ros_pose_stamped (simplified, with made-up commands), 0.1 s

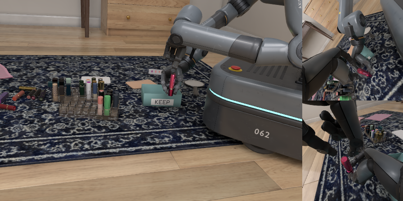R 358 166 131, -33 62 -72, 94 27 -19, 4, tips 14 31 123, 24 58 124, 6 45 63, -13 42 57. L 358 172 227, 15 6 -99, -53 85 -3, 13, tips 17 -26 124, 25 -67 125, 6 -44 75, -13 -40 66. Camera -45 1129 530, 41 -82 -39, -87 -48 8
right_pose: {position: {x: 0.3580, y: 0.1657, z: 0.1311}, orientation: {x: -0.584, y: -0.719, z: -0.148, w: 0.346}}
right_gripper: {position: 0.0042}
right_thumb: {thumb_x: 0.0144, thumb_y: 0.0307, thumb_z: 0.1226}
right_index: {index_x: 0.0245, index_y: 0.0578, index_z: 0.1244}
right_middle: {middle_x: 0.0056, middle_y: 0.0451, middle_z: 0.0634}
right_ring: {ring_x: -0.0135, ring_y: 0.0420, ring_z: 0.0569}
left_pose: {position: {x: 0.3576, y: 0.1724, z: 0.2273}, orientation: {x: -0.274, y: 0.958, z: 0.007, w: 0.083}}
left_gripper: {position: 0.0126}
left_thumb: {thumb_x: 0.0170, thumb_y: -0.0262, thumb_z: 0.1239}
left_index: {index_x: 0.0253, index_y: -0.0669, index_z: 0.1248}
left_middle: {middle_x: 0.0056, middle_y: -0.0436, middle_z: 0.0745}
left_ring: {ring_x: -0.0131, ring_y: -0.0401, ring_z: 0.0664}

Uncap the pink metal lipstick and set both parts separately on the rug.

right_pose: {position: {x: 0.3581, y: 0.1653, z: 0.1310}, orientation: {x: -0.593, y: -0.713, z: -0.124, w: 0.353}}
right_gripper: {position: 0.0000}
right_thumb: {thumb_x: 0.0229, thumb_y: 0.0571, thumb_z: 0.1124}
right_index: {index_x: 0.0226, index_y: 0.0328, index_z: 0.1115}
right_middle: {middle_x: 0.0056, middle_y: 0.0452, middle_z: 0.0633}
right_ring: {ring_x: -0.0133, ring_y: 0.0413, ring_z: 0.0576}
left_pose: {position: {x: 0.3588, y: 0.1730, z: 0.2255}, orientation: {x: -0.300, y: 0.953, z: 0.006, w: 0.039}}
left_gripper: {position: 0.0193}
left_thumb: {thumb_x: 0.0169, thumb_y: -0.0217, thumb_z: 0.1238}
left_index: {index_x: 0.0253, index_y: -0.0714, index_z: 0.1251}
left_middle: {middle_x: 0.0056, middle_y: -0.0439, middle_z: 0.0744}
left_ring: {ring_x: -0.0136, ring_y: -0.0401, ring_z: 0.0665}
